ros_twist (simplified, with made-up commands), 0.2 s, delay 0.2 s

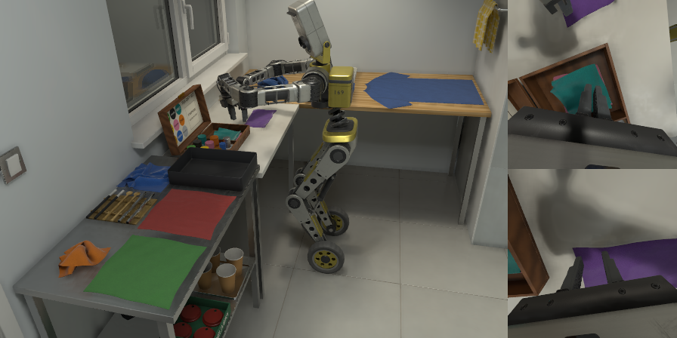R 461 -48 41, -1 -1 -100, 12 -99 1, 35. L 469 133 119, -9 -13 -99, -82 57 0, 6. Base. Camera -233 2149 959, 25 -84 -48, -96 -26 -5

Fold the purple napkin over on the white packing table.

right_twist: {linear: {x: 0.006, y: 0.015, z: -0.040}, angular: {x: -0.01, y: 0.01, z: -0.18}}
right_gripper: {position: 0.035}
left_twist: {linear: {x: 0.034, y: 0.008, z: -0.005}, angular: {x: 0.00, y: 0.01, z: -0.10}}
left_gripper: {position: 0.000}
cmd_vel: {linear: {x: 0.000, y: 0.000}, angular: {z: 0.00}}
